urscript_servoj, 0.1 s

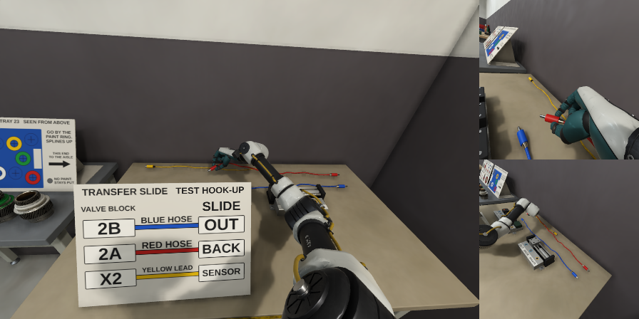R joints 30 55 73 82 -50 -10, 593 -536 81, 41 36 -84, 91 -14 38, 3, tips 16 34 124, 16 59 125, 7 45 63, -10 43 56, -22 42 51. Torso joints 300. Base. Head -50 30. Camera 86 -75 560, 52 -66 -54, -76 -65 5
servoj([0.5251, 0.9596, 1.2805, 1.4322, -0.8647, -0.1669])
rq_move(247)
set_thumb([0.016, 0.034, 0.124])
set_index([0.016, 0.059, 0.125])
set_middle([0.007, 0.045, 0.063])
set_ring([-0.010, 0.043, 0.056])
set_little([-0.022, 0.042, 0.051])
set_torso([0.300])
set_base([0.000, 0.000, 0.0000])
set_head([-0.8652, 0.5219])

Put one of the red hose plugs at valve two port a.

servoj([0.5263, 0.9710, 1.2585, 1.5450, -0.8741, -0.4188])
rq_move(255)
set_thumb([0.017, 0.048, 0.119])
set_index([0.018, 0.047, 0.120])
set_little([-0.021, 0.042, 0.051])
set_base([0.000, 0.000, 0.0006])
set_head([-0.8642, 0.5221])
